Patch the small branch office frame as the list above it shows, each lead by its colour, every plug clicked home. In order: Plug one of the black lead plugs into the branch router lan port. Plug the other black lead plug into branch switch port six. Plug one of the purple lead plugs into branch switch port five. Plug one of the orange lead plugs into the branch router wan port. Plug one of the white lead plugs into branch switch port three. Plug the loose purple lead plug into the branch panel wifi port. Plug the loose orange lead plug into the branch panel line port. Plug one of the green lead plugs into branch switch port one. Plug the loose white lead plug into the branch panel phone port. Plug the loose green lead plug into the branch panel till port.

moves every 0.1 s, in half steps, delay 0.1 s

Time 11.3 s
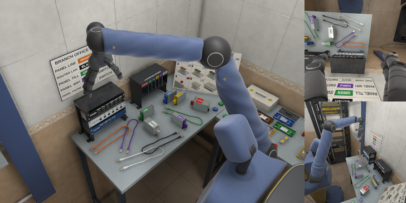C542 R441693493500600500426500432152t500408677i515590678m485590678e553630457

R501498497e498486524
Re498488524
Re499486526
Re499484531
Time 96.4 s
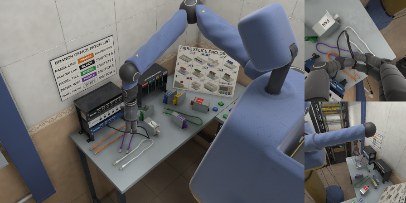C542 R471761487500600500496500400000t500487658i515506660m485512660e545632552

R504508579503556498500e541518527
R492512583502554496500e530518520
R478518582502548496500e517522513
R464522578504542495500e497524502
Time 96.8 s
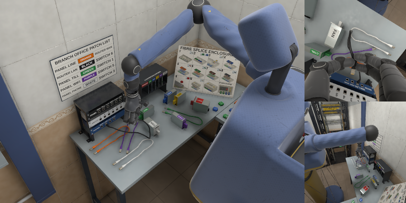C542 R472762504501600500456501410000t500487658i515506660m485512660e554635558

R460522567504532495500t500513492i500488493m500489494e483526494
R460520551504522495500t500515491m500487494e475522489
R465514536505516497500e474514487
R475512526503510498500t500513492m500489494
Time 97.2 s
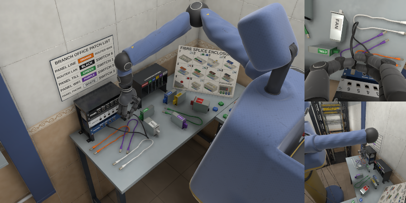C542 R465767519505600501436504424000t500487658i515506660m485512660e552640558

R487506514503506501500
Rt500509494i500491495m500492495
Rt500507496i500493497m500494497
hold
